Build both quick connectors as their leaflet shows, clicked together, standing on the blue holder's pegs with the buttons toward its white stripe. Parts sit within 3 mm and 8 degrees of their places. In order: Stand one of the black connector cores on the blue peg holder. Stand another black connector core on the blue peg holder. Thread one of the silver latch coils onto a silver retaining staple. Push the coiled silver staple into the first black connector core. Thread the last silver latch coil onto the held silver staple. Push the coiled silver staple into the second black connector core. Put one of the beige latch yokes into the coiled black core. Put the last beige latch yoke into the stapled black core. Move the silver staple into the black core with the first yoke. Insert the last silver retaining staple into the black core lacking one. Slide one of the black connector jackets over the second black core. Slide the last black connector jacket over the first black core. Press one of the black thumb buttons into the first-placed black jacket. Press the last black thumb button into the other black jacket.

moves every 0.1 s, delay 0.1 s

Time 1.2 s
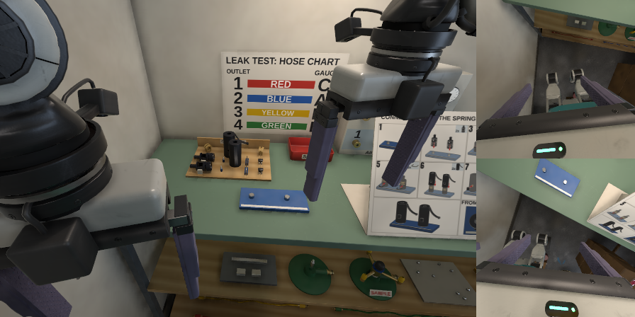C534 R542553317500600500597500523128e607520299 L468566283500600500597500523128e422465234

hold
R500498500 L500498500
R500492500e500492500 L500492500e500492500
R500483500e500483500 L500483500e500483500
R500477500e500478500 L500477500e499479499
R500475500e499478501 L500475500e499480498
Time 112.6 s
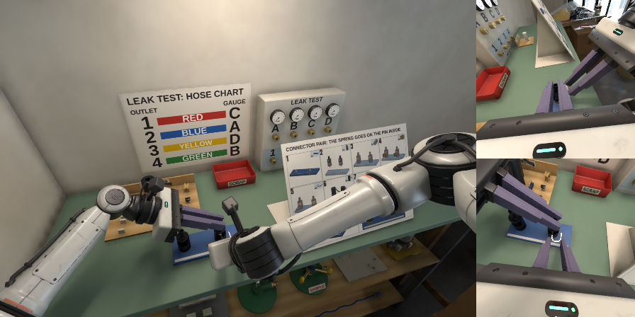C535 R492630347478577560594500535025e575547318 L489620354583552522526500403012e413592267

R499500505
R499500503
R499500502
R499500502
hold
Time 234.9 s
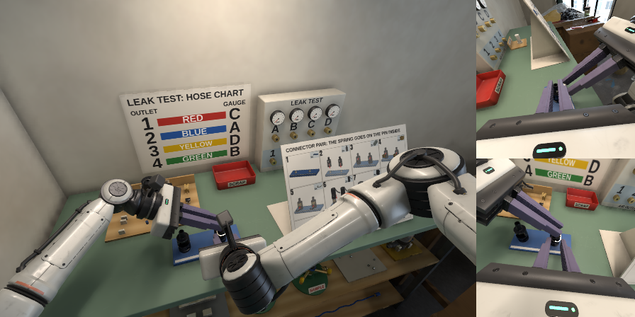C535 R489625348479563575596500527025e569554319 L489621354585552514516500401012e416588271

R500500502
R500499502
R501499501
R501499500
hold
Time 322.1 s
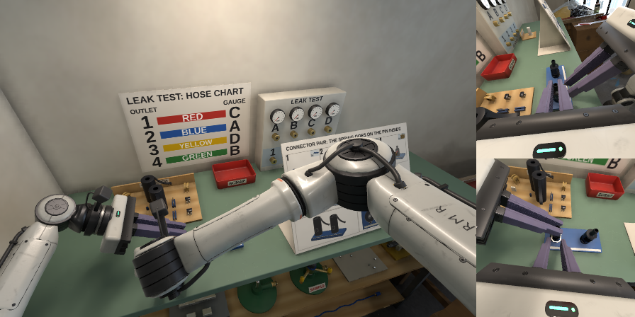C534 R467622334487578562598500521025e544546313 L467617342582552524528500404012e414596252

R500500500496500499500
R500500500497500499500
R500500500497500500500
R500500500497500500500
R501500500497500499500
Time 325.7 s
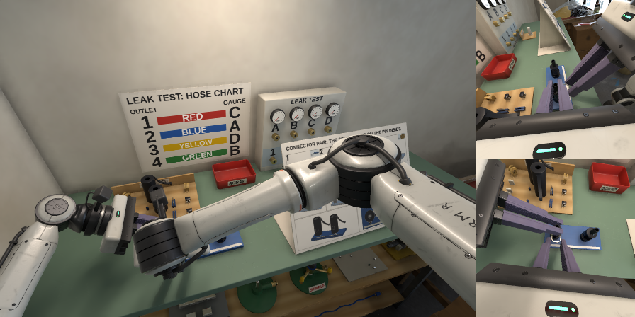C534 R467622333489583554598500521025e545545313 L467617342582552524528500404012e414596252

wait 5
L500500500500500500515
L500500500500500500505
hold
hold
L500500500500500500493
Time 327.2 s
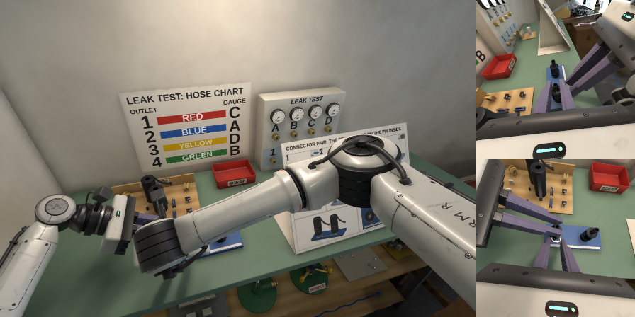C534 R467622333489583554598500521025e545545313 L467617342582552524528500404019e414596252

L496501499
L496502499
L497502499
L498501500
L499501500
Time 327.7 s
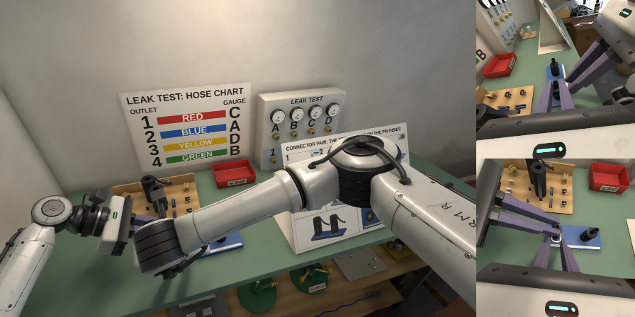C534 R467622333489583554598500521025e545545313 L465618341582552524528500404016e413596251

L500501500
hold
R500500499 L500501500
hold
R500500500
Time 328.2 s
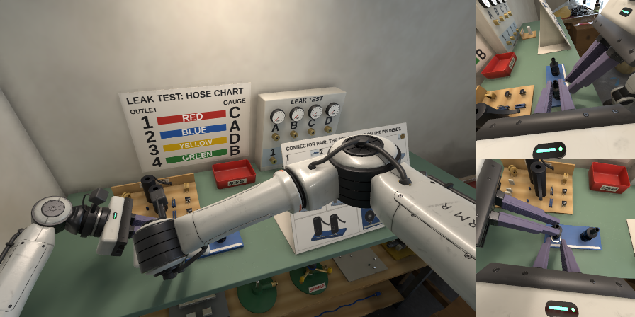C534 R467622333489583554598500521025e545545313 L465618341582552524528500404016e413596251

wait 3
R500500500
hold
R500500499
hold
hold
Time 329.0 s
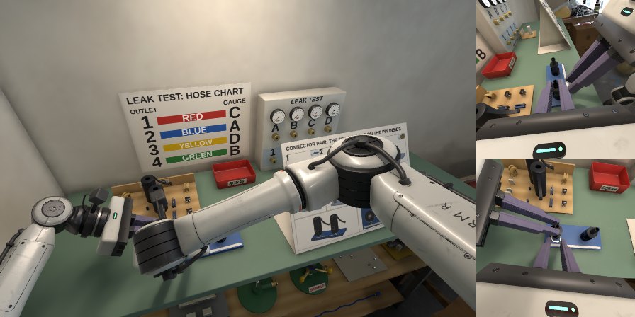C534 R467622333489583554598500521025e545546313 L465618341582552524528500404016e414596251

hold
hold
hold
hold
hold
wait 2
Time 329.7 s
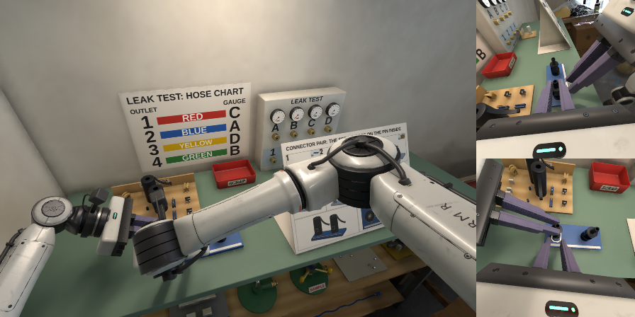C534 R467622333489583554598500521025e545546313 L465618341582552524528500404016e413596251

R500500501
hold
hold
hold
hold
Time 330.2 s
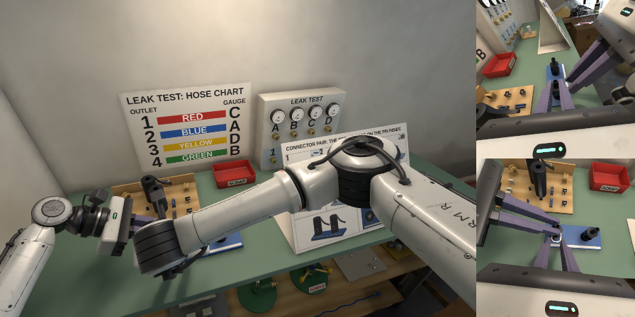C534 R467622333489583554598500521025e545546313 L465618341582552524528500404016e413596251

hold
hold
L500499500
hold
hold
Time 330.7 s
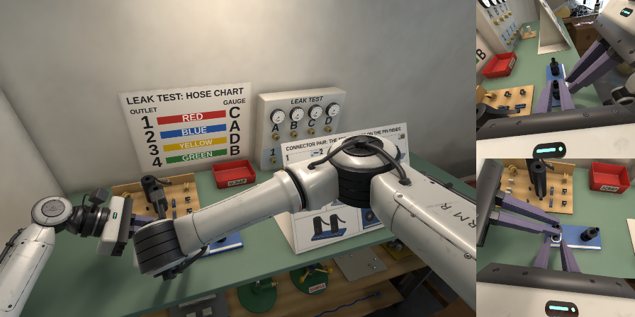C534 R467622333489583554598500521025e545545313 L465618341582552524528500404016e413596251

L501499500
L502498501
L503498501
L504499501
L504500501
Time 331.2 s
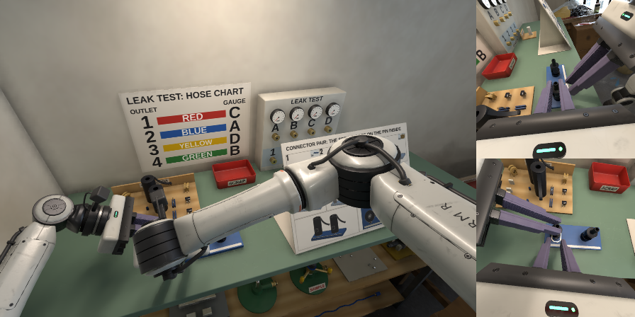C534 R467622333489583554598500521025e545545313 L466617342582552524528500404016e414596252

hold
L501500500
hold
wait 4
R500500500501500500500
hold
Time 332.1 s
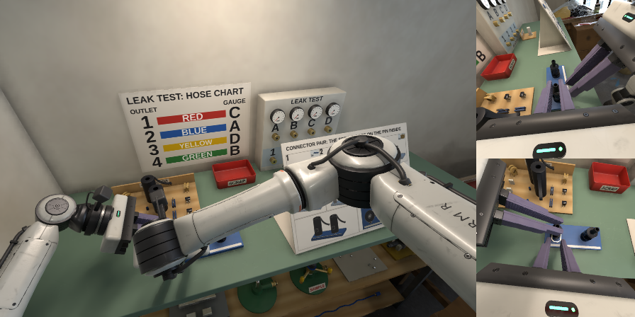C534 R467622333489583555598499521025e545546313 L467617342582552524528500404016e414596252

hold
hold
R500500500501500500500
hold
hold
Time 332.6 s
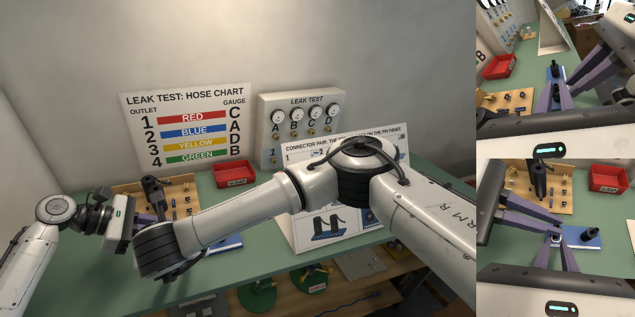C534 R467622333489582556598499521025e545546313 L467617342582552524528500404016e414596252

R500500500501500501500
hold
hold
hold
R500500500501500500500
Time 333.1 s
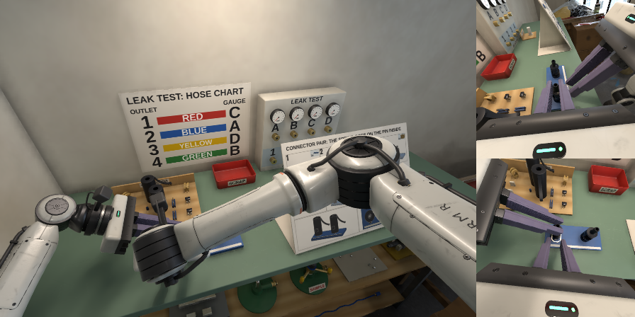C534 R467622333488582557598500521025e545546313 L467617342582552524528500404016e414596252

hold
hold
hold
R500501500501500500500
hold
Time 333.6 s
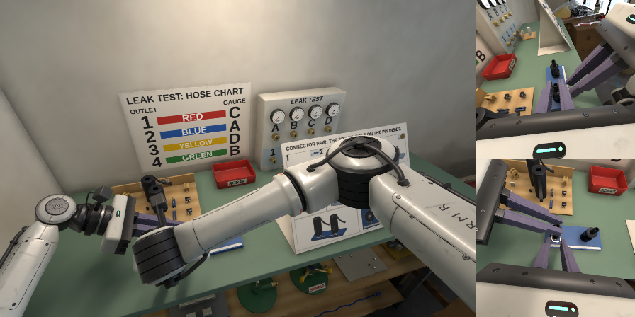C534 R467622333488581558598500521025e545546313 L467617342582552524528500404016e414596252

R500500500
hold
R500500501501500501500
hold
R500500500501500500500
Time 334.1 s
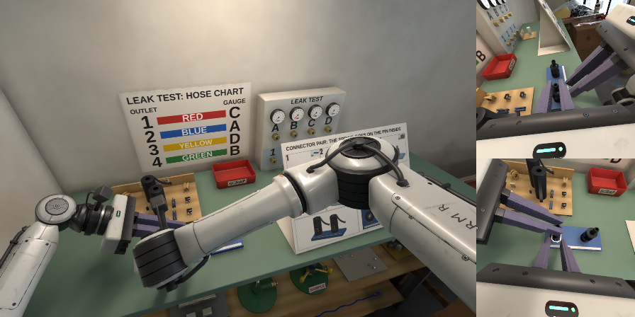C534 R467622333487580559598500521025e545546313 L467617342582552524528500404016e414596252

hold
hold
hold
R500500500501500500500
hold
hold
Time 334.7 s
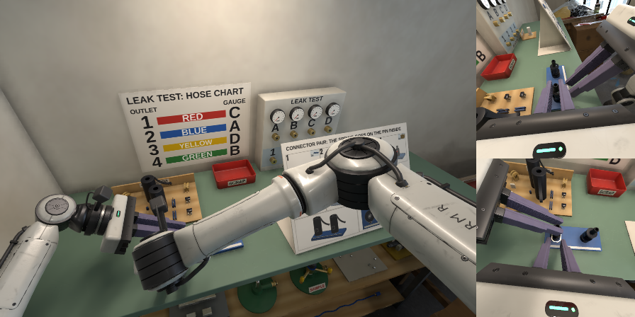C534 R467622333488579560598500521025e544546313 L467617342582552524528500404016e414596252

R500500500501500501500
hold
hold
hold
R500500500501500500500
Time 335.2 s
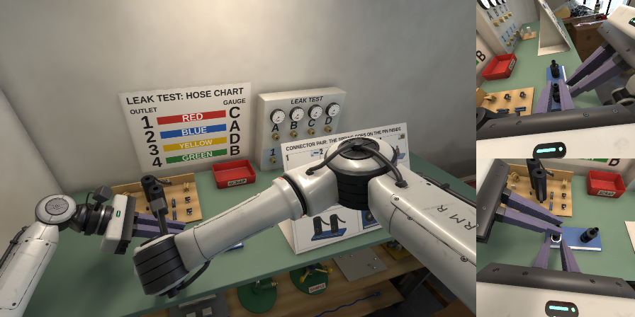C534 R467622333487578561598500521025e544546313 L467617342582552524528500404016e414596252

hold
hold
hold
R500500500501500500500
hold
R500501500501500500500
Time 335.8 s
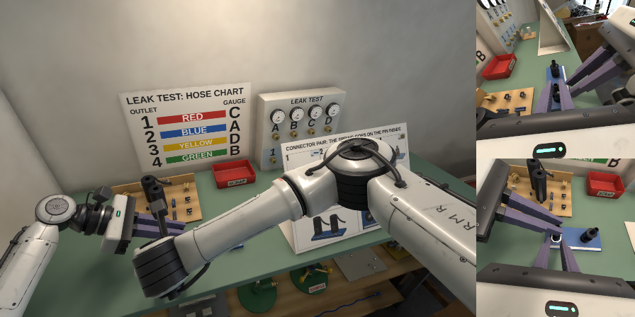C534 R467622333487577562598500521025e544546313 L467617342582552524528500404016e414596252

hold
hold
R500500500501500500500
hold
R500500500
